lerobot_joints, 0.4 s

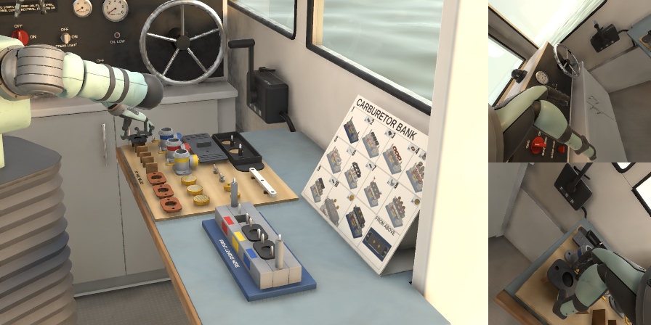R joints 70 22 -79 87 74 -116 153, 496 -32 39, 0 0 -100, 84 -54 0, 26, tips 13 12 91, 13 66 91, 5 37 61. L joints 59 99 -27 113 119 -94 64, 440 371 382, 0 0 -100, -100 0 0, 81, tips 13 10 103, 18 -89 104, 3 -89 105. Torso joints 315. Base. Camera -817 -1516 786, 72 58 -39, 63 -78 0
{"right_j1.pos": 70.4, "right_j2.pos": 22.2, "right_j3.pos": -79.4, "right_j4.pos": 87.3, "right_j5.pos": 74.2, "right_j6.pos": -116.0, "right_j7.pos": 152.5, "right_grip.pos": 32, "right_thumb_x.pos": 12.9, "right_thumb_y.pos": 12.5, "right_thumb_z.pos": 90.7, "right_index_x.pos": 13.2, "right_index_y.pos": 65.9, "right_index_z.pos": 91.2, "right_middle_x.pos": 5.4, "right_middle_y.pos": 36.6, "right_middle_z.pos": 61.1, "left_j1.pos": 58.7, "left_j2.pos": 98.7, "left_j3.pos": -27.0, "left_j4.pos": 112.7, "left_j5.pos": 118.6, "left_j6.pos": -94.0, "left_j7.pos": 64.1, "left_grip.pos": 100, "left_thumb_x.pos": 12.7, "left_thumb_y.pos": 10.3, "left_thumb_z.pos": 103.3, "left_index_x.pos": 17.8, "left_index_y.pos": -89.0, "left_index_z.pos": 104.3, "left_middle_x.pos": 3.5, "left_middle_y.pos": -89.5, "left_middle_z.pos": 105.3, "t1.pos": 315.0, "forward.pos": 0.0, "left.pos": 0.0, "turn_left.pos": 0.0}

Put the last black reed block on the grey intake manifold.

{"right_j1.pos": 70.6, "right_j2.pos": 22.3, "right_j3.pos": -79.2, "right_j4.pos": 87.4, "right_j5.pos": 74.5, "right_j6.pos": -116.2, "right_j7.pos": 152.5, "right_grip.pos": 14, "right_thumb_x.pos": 13.0, "right_thumb_y.pos": 16.1, "right_thumb_z.pos": 90.5, "right_index_x.pos": 14.2, "right_index_y.pos": 61.7, "right_index_z.pos": 90.2, "right_middle_x.pos": 5.4, "right_middle_y.pos": 36.6, "right_middle_z.pos": 57.4, "left_j1.pos": 58.8, "left_j2.pos": 98.6, "left_j3.pos": -27.0, "left_j4.pos": 112.6, "left_j5.pos": 118.6, "left_j6.pos": -94.1, "left_j7.pos": 64.1, "left_grip.pos": 100, "left_thumb_x.pos": 12.7, "left_thumb_y.pos": 10.3, "left_thumb_z.pos": 103.3, "left_index_x.pos": 17.8, "left_index_y.pos": -89.0, "left_index_z.pos": 104.3, "left_middle_x.pos": 3.5, "left_middle_y.pos": -89.5, "left_middle_z.pos": 105.3, "t1.pos": 315.0, "forward.pos": 0.0, "left.pos": 0.1, "turn_left.pos": 0.0}
